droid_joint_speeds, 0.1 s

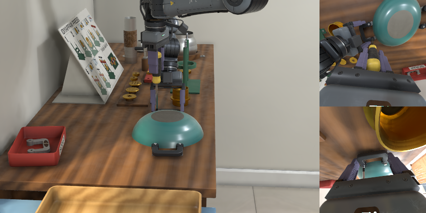R joints -7 34 -86 78 18 -15 17, 72 -101 23, 26 43 -87, -86 52 0, 85. L joints 0 6 -73 91 -29 -85 47, 119 -92 173, -1 0 -100, 82 57 -1, 30. Torso joints 740. Base. Camera 910 1319 643, -46 -81 -35, -87 50 -1

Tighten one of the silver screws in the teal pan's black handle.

[0.00, 0.00, 0.00, 0.00, 0.00, 0.00, 0.00, 0.20, 0.25, -0.12, -0.04, -0.17, -1.23, 0.15, -0.77, 1.00, -0.001, 0.000, 0.000, 0.00]
